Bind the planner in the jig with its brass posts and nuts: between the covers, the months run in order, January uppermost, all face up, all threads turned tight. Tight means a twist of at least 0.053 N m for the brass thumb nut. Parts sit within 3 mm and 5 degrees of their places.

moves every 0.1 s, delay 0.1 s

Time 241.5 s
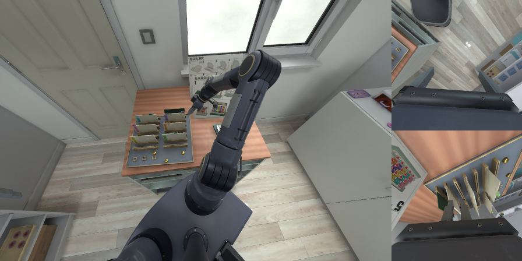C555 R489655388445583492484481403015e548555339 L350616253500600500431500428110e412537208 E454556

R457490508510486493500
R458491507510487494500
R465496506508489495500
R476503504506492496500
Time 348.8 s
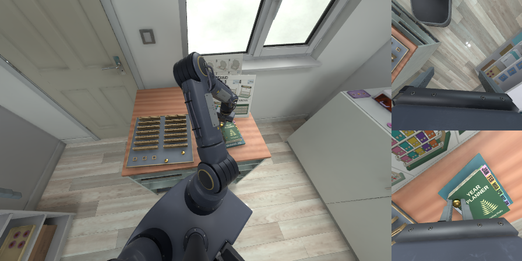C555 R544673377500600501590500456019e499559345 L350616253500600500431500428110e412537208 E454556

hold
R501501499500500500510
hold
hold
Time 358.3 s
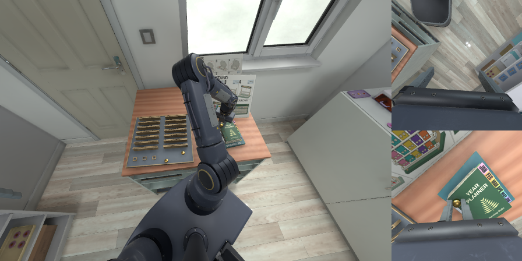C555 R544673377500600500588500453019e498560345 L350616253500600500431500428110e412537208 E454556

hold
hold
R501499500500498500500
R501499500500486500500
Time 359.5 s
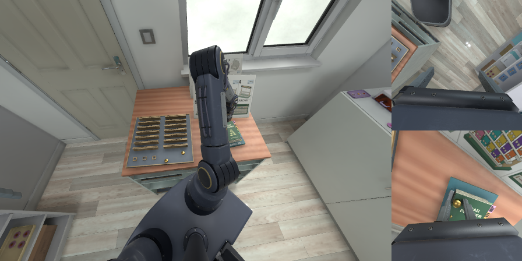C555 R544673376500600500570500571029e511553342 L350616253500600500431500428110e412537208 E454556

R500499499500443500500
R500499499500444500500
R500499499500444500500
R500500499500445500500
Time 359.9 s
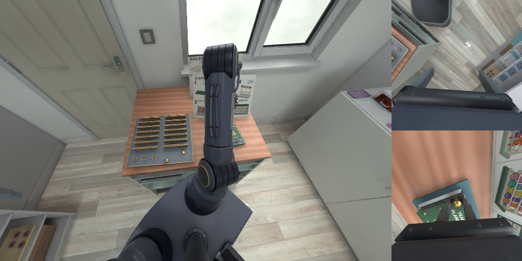C555 R544673377500600500504500600029e520550340 L350616253500600500431500428110e412537208 E454556

R500500499500443501500
R501499499500443501500
R501499500500443500500
R500499499500445500500
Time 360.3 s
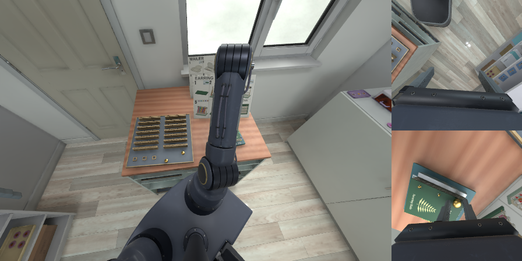C555 R544673377500600500423500564029e528549338 L350616253500600500431500428110e412537208 E454556

R500499499500444500500
R500499499500444500500
R500500499500443500500
R500500499500445500500
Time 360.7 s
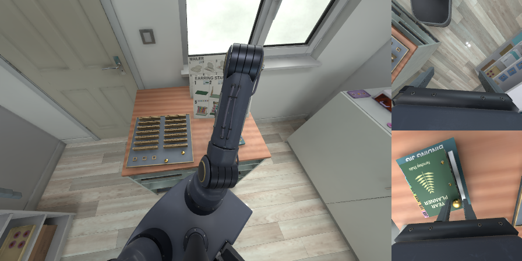C555 R544673377500600500401500487029e534548337 L350616253500600500431500428110e412537208 E454556

R501499499500444501500
R501499499500444501500
R501499499500443500500
R500499499500444500500
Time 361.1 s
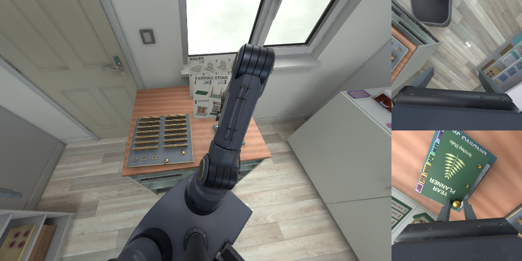C555 R544673377500600500441500419029e540548335 L350616253500600500431500428110e412537208 E454556

R500499499500443500500
R500500499501443500500
R500500499501444501500
R500499499500444501500
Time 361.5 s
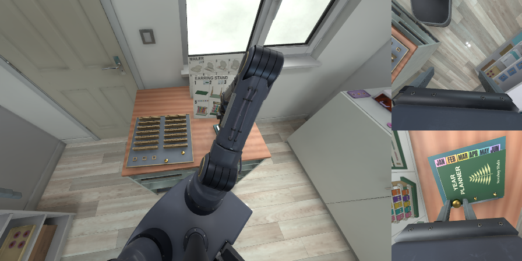C555 R544673377500600500521500402029e545549334 L350616253500600500431500428110e412537208 E454556

R501499499500444500500
R500499499500444500500
R500499499500446500500
R500499499501453500500
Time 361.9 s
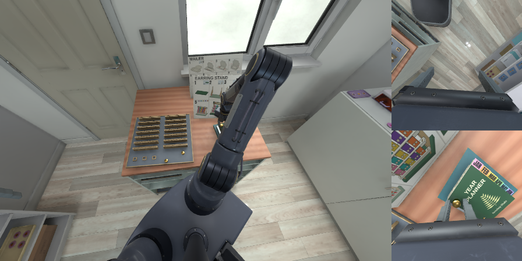C555 R544673377500600500586500448029e550550332 L350616253500600500431500428110e412537208 E454556

R500500499500464500500
R500500499500480500500
hold
R500499499500499501500
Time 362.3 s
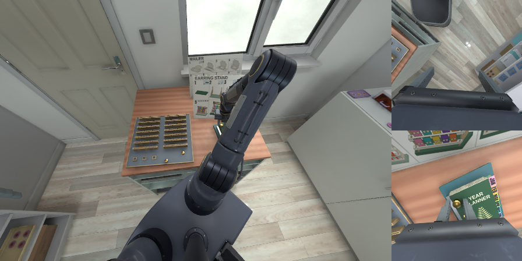C555 R544673377500600500599500490029e553551332 L350616253500600500431500428110e411537208 E454556

hold
hold
R501499499500500500470
hold
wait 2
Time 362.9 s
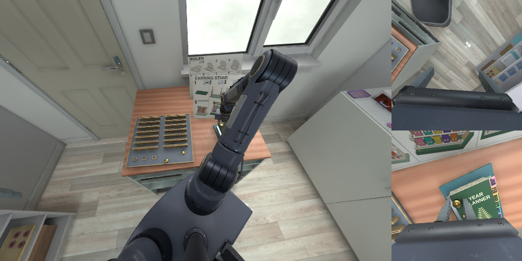C555 R544673377500600500600500490029e554551332 L350616253500600500431500428110e412537208 E454556

hold
hold
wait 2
R500500499500514500506
R500500499500529500500
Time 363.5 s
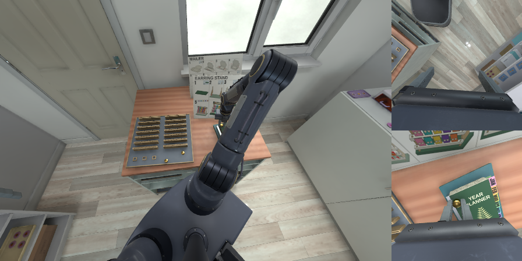C555 R544673377500600500600500490019e554551332 L350616253500600500431500428110e412537208 E454556

R500500499500542500500
R500500499500551500500
R500500499500556499500
R500500499500556499500
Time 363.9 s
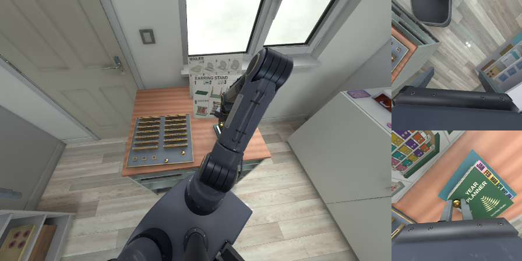C555 R544673377499600500578500438019e550550333 L350616253500600500431500428110e412537208 E454556

R500500499500557500500
R501500499500556500500
R501500499500557500500
R501500499500556500500
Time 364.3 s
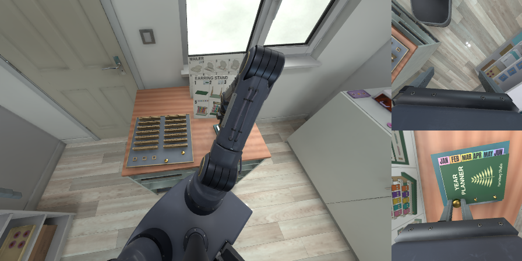C555 R544673377500600500508500400019e545549334 L350616253500600500431500428110e412537208 E454556

R501500499500556500500
R500500499500556500500
R500500499499557500500
R500500499499557500500
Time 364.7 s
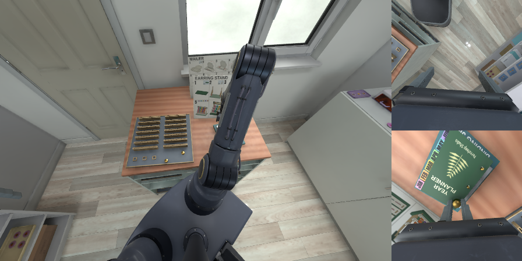C555 R544673377500600500441500420019e540548335 L350616253500600500431500428110e412537208 E454556

R501500499500556500500
R501500499500556500500
R500500499500556500500
R500500499499556500500
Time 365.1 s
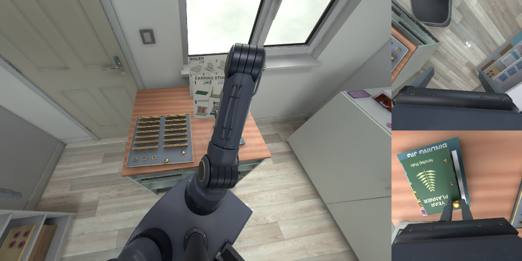C555 R544673377500600500400500500019e534548337 L350616253500600500431500428110e412537208 E454556

R500500499499556500500
R500500498500556500500
R500500498500556500500
R500500499500556500500
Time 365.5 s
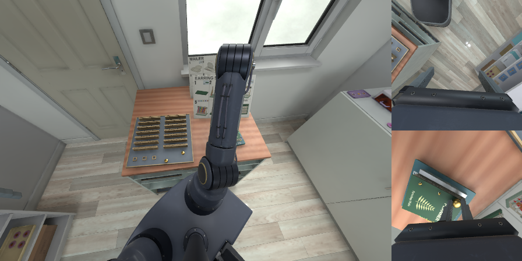C555 R544673377500600500431500573019e528549338 L350616253500600500431500428110e412537208 E454556

R501500499499557500500
R501500499499557500500
R500500499500557500500
R500500499500556499500
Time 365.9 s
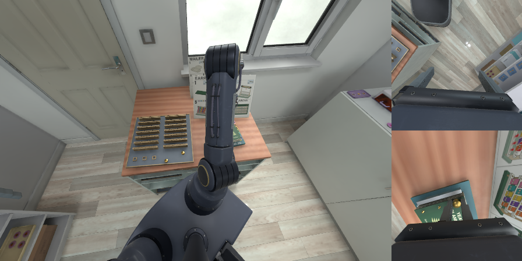C555 R544673377500600500507500600019e520550340 L350616253500600500431500428110e412537208 E454556

R500500499500556500500
R501500499500556500500
R501500499500555500500
R500500499500556500500
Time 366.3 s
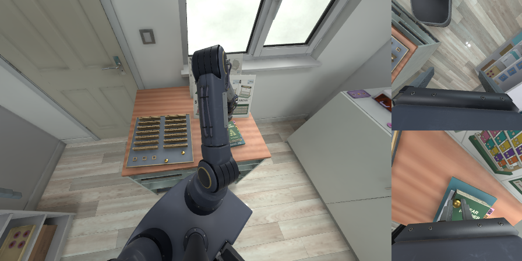C555 R544673377500600500578500563019e511553342 L350616253500600500431500428110e412537208 E454556

R500500499500557500500
R500500499500555500500
R500500499500546500500
R500500499500536500500e482512504
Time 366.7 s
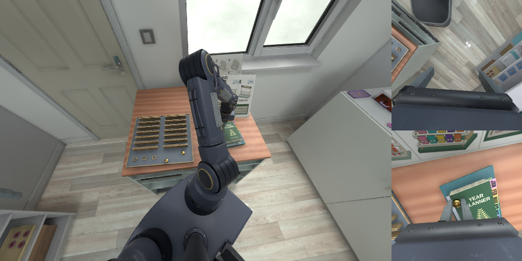C555 R544673377500600500599500486019e502557344 L350616253500600500431500428110e412537208 E454556

R501500499500521500500
hold
hold
hold
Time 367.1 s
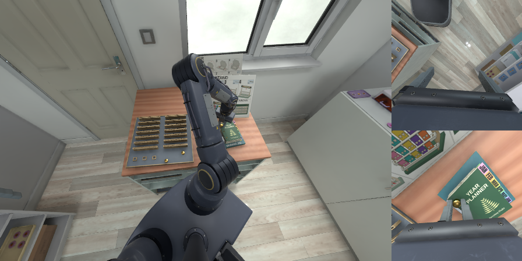C555 R544673377500600500588500453019e498561345 L350616253500600500431500428110e412537208 E454556

R500500499500500500510
hold
hold
hold
hold
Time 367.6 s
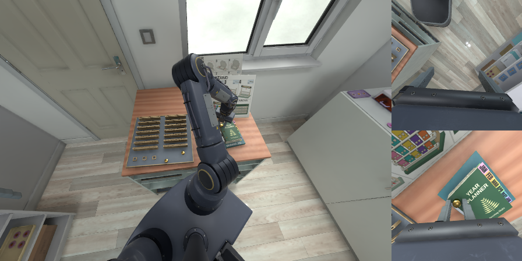C555 R544673377500600500588500453029e497561345 L350616253500600500431500428110e412537208 E454556

R501499499
R501499499500492500500
R501499499500479500500
R501499500500465500500
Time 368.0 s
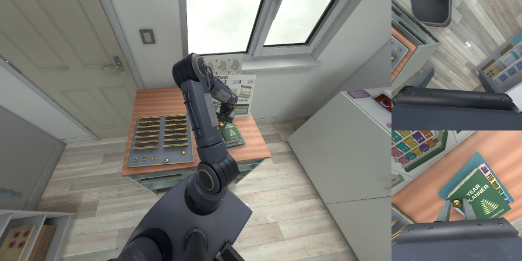C555 R544673376500600500592500461029e498560345 L350616253500600500431500428110e412537208 E454556

R500499499500454500500
R500500499500447500500
R500500499500444500500
R501499500500444500500
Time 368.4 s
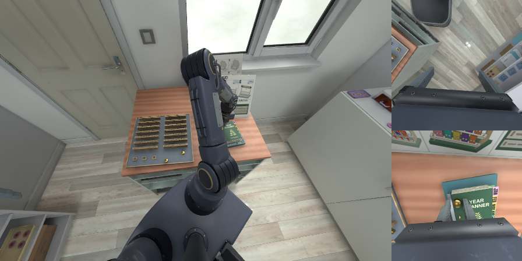C555 R544674377500600500596500527029e505556344 L350616253500600500431500428110e412537208 E454556

R501499499500444500500
R501499499500444500500
R500499499500445501500
R500499499500444501500
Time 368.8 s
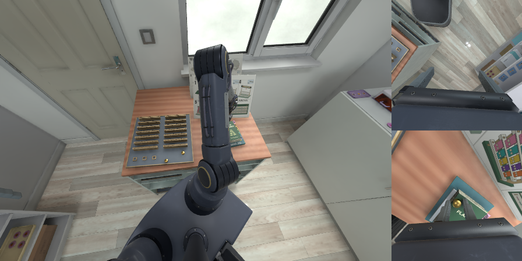C555 R544673377500600500546500589029e514552342 L350616253500600500431500428110e412537208 E454556

R500499499500444500500
R501499499500444500500
R501500499500445500500
R501499499500444500500
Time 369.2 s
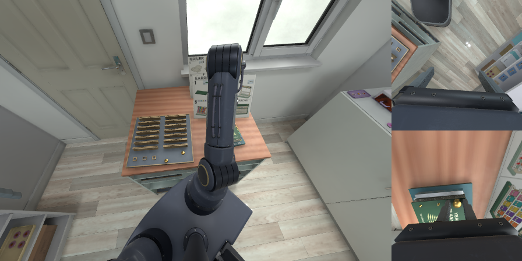C555 R544673377500600500467500594029e522549339 L350616253500600500431500428110e412537208 E454556

R500499499500444500500
R500499499500445500500
R500500499500444500500
R500500499500445501500
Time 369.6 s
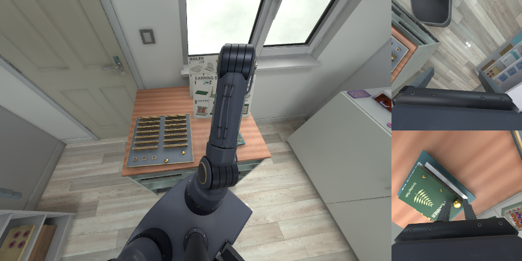C555 R544673377501600500408501540029e530548338 L350616253500600500431500428110e412537208 E454556

R500499499500445501500
R501499499500445500500
R501499499500445500500
R500499499500444500500
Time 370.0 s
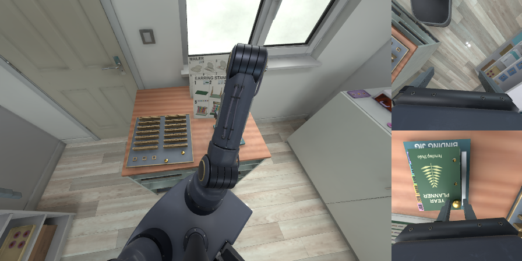C555 R544673377500600500408500461029e536548336 L350616253500600500431500428110e412537208 E454556

R500499499500444500500
R500500499500450500500
R501500499500457500500
R501499499500471500500
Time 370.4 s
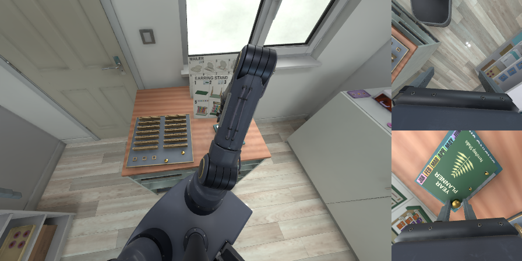C555 R544673377500600500460500408029e541549335 L350616253500600500431500428110e412537208 E454556

R500499499500487500500
hold
hold
hold
R501499499501500500470
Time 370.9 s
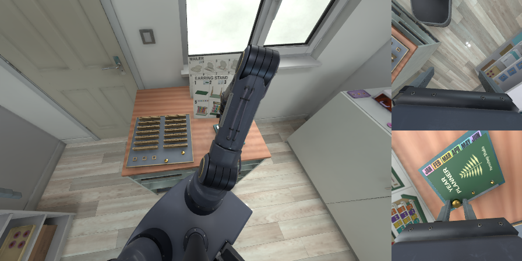C555 R544673377500600500478500402029e543549334 L350616253500600500431500428110e412537208 E454556

hold
hold
hold
hold
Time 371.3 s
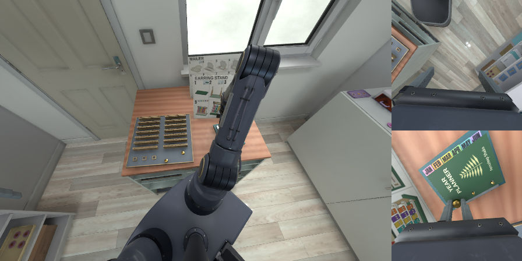C555 R544673377500600500478501402019e543549334 L350616253500600500431500428110e412537208 E454556

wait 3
R500500499500513500506
R500500499500528500500
R500500499500542500500
R500500499500550501500
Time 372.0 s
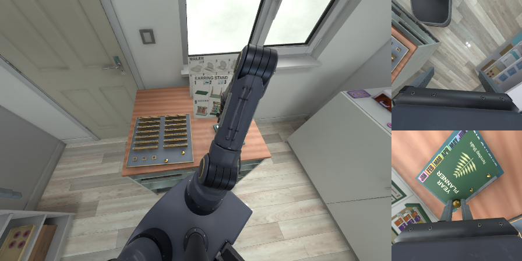C555 R544673377501600500459501409019e542549335 L350616253500600500431500428110e412537208 E454556

R500500499500553500500
R500500499500554500500
R500500499500556500500
R501500499500555500500
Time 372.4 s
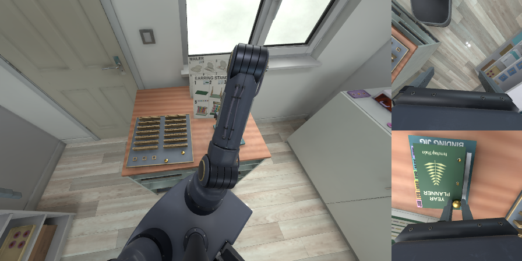C555 R544673377500600500404500471020e537548336 L350616253500600500431500428110e412537208 E454556

R501500499500555500500
R501500499500555500500
R501500499500555500500
R501500499499555500500
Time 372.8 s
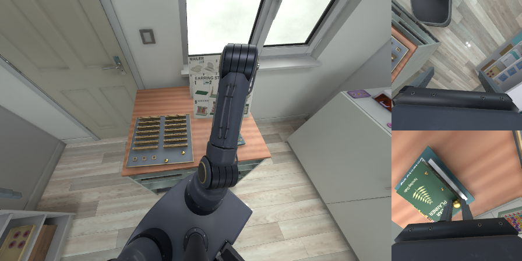C555 R544673377500600500412500548020e531548337 L350616253500600500431500428110e412537208 E454556

R501500499499555500500
R501500499500553499500
R501499498500545499500
R501499499500536500506
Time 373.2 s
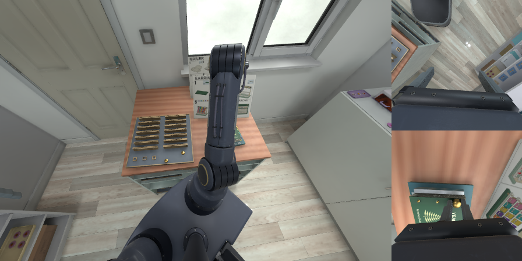C555 R544673377500600500470500595020e524549339 L350616253500600500431500428110e412537208 E454556

R501499499500522500500
hold
R500500499500502500500
hold
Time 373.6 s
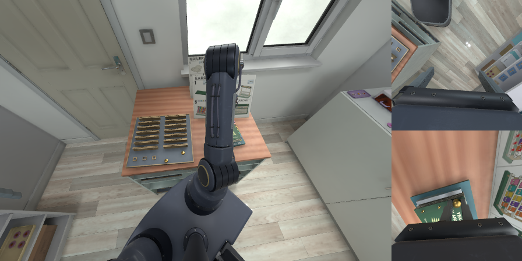C555 R544673377500600500496500600019e521550340 L350616253500600500431500428110e412537208 E454556

hold
hold
R500500499500500500510
hold
hold
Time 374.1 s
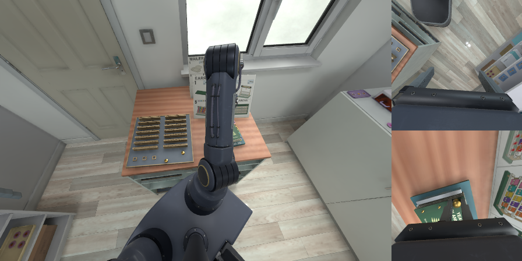C555 R544673377500600500496500600019e521550340 L350616253500600500431500428110e412537208 E454556

hold
hold
hold
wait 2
R500498499500490500500
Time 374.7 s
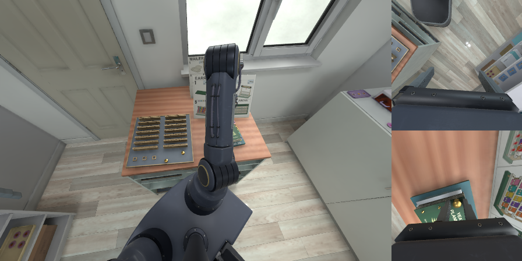C555 R544674377500600500496500600029e521550340 L350616253500600500431500428110e412537208 E454556

R500498499500480500500
R501498499500475500500
R501497499500477500500
R501490499500485500500
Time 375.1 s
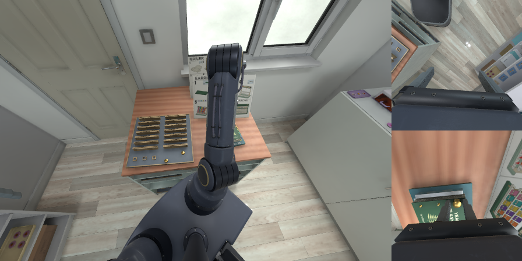C555 R544673377500600500477500597029e523549339 L350616253500600500431500428110e412537208 E454556

R499482498
R491479493500496501500
R481481487500492500500
R468491478500487500500
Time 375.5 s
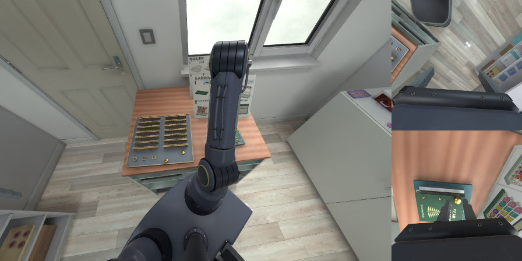C555 R543667376500600500458500591029e524545334 L350616253500600500431500428110e412537208 E454556

R459500472500483500500
R455505469500481500500
R454506469500480500500
R454506469500480500500
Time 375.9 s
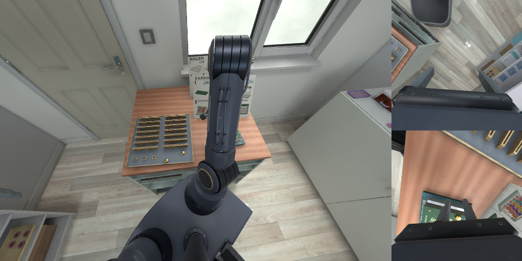C555 R527666365500600500439500579029e521540326 L350616253500600500431500428110e412537208 E454556

R454506469500481500500
R454506469500481501500
R454506469499481501500
R455505469499481500500
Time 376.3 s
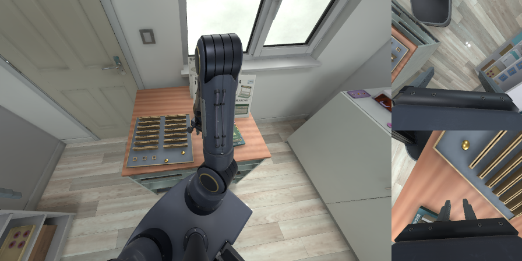C555 R507669352500600500419500558029e513538323 L350616253500600500431500428110e412537208 E454556

R455505469500481500500
R454506469500480501500
R455506469500481501500
R455506470500481500500
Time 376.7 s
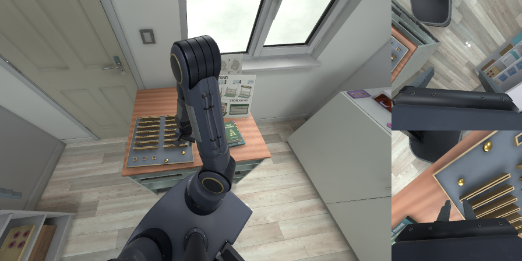C555 R487671339501600500405500533029e500538319 L350616253500600500431500428110e412537208 E454556

R453506469500480500500
R455505470499481501500
R457506471499482501500
R469511479500487501500
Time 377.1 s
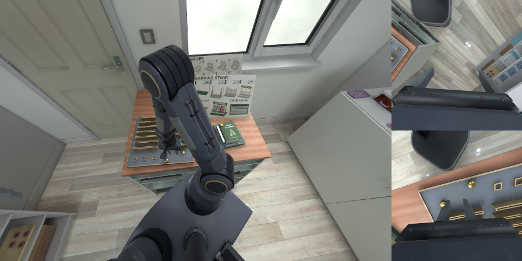C555 R468674326501600500400501504029e486541312 L350616253500600500431500428110e412537208 E454556

R482515487500492501500
R493511494
hold
R501500500500500500500
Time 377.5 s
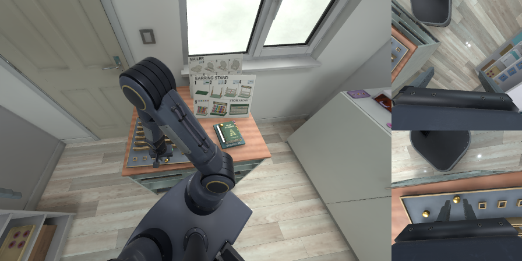C555 R458679320500600500400500491029e477545309 L350616253500600500431500428110e412537208 E454556

hold
hold
hold
hold
R502499501
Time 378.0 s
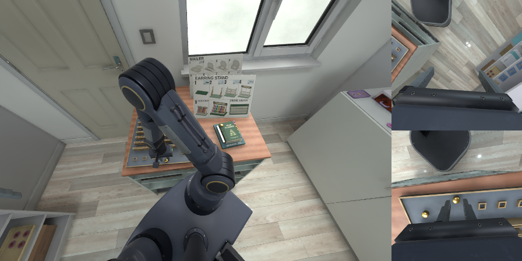C555 R458679320500600500400500491029e477545309 L350616253500600500431500428110e412537208 E454556

hold
R502500501
hold
hold
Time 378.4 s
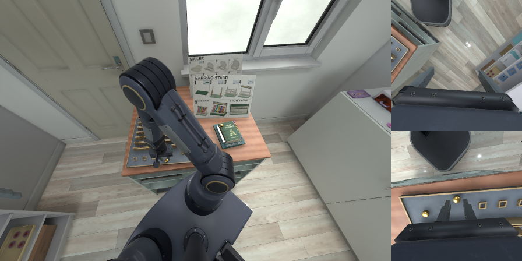C555 R458679320500600500400500491029e477545309 L350616253500600500431500428110e412537208 E454556

hold
R501502500
R501505500
R501510500
R501513500
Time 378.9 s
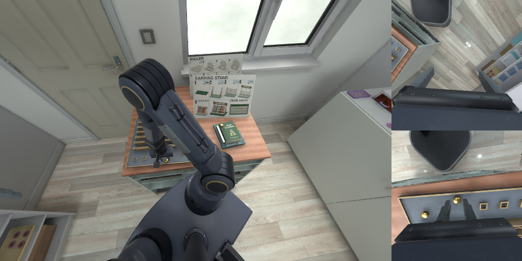C555 R459681320500600500400500491029e476546310 L350616253500600500431500428110e412537208 E454556

R501512500
R500507500
R501503499
hold
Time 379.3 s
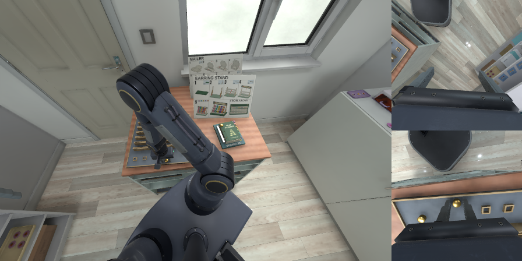C555 R459685320501600500400501491029e472550312 L350616253500600500431500428110e412537208 E454556

R501500500
hold
R501500500500500500470
hold
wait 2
